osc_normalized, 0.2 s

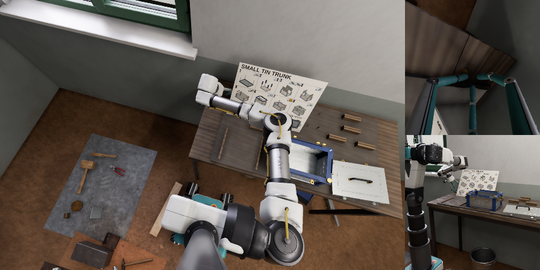R 694 84 32, 41 -23 -88, 90 -4 43, 27, tips 0 -20 200, 17 10 200, -17 10 199. Base. Camera 43 14 1054, 34 11 -93, 29 -96 0

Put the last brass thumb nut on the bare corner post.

[-0.109, 0.026, 0.001, 0.000, 0.000, 0.000, 0.66, 0.000, 0.000, 0.000, 0.000, 0.000, 0.000, 0.000, 0.000, 0.000, 0.000, 0.000, 0.000]
